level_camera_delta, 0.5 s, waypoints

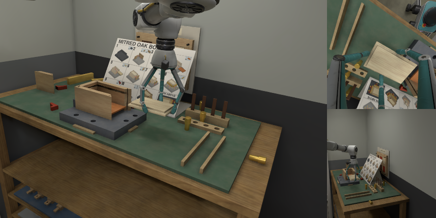R 17 336 814, 1 100 0, -88 1 48, 95, tips 0 -47 199, 49 28 199, -50 28 199. Base. Camera 456, 3 39 92, 100 -8 0

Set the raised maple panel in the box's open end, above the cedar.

R445494529500500500486t500503500i488497499m512496499 B500500500
